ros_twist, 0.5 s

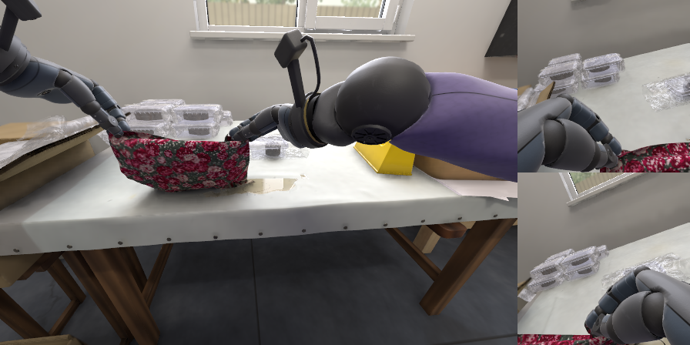R 574 -7 894, 26 84 -48, 95 -30 -1, 0, tips 18 39 106, 26 42 107, 7 42 107. L 594 196 909, 9 -46 -89, -98 -17 -1, 0, tips 17 -36 107, 26 -42 108, 7 -42 108. Head -6 27. Camera 263 -8 989, 88 -9 -46, -10 -100 0

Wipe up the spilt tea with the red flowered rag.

right_twist: {linear: {x: 0.036, y: -0.022, z: 0.144}, angular: {x: 0.06, y: -0.02, z: 0.00}}
right_gripper: {position: 0.000}
right_thumb: {thumb_x: 0.000, thumb_y: 0.000, thumb_z: 0.000}
right_index: {index_x: 0.000, index_y: 0.000, index_z: 0.000}
right_middle: {middle_x: 0.000, middle_y: 0.000, middle_z: 0.000}
left_twist: {linear: {x: 0.020, y: -0.015, z: 0.136}, angular: {x: -0.17, y: -0.02, z: -0.02}}
left_gripper: {position: 0.000}
left_thumb: {thumb_x: 0.000, thumb_y: 0.000, thumb_z: 0.000}
left_index: {index_x: 0.000, index_y: 0.000, index_z: 0.000}
left_middle: {middle_x: 0.000, middle_y: 0.000, middle_z: 0.000}
head: {pan: 0.00, tilt: 0.00}
